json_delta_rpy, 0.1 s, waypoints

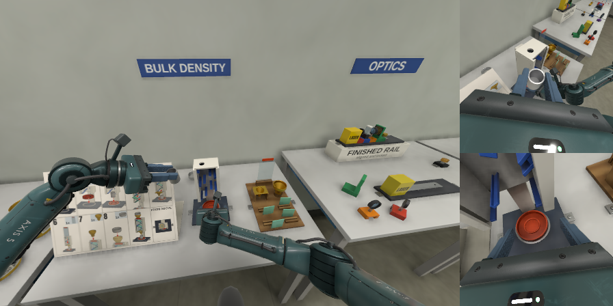R 541 73 49, 80 8 -60, 7 -100 -4, 91. L 477 182 305, 56 -70 -45, -80 -60 -6, 31. Base. Camera 118 0 607, 84 0 -54, 0 -100 0

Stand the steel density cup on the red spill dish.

{"right": {"position": {"x": -19.3, "y": -41.5, "z": 8.3}, "rotation": {"roll": 4.2, "pitch": 6.8, "yaw": -10.5}}, "left": {"position": {"x": 0.3, "y": -16.8, "z": -44.6}, "rotation": {"roll": -5.7, "pitch": -10.8, "yaw": -4.9}, "grip": 0.23}, "base": {"forward": 0.1, "left": -0.1, "turn_left": 0.0}}
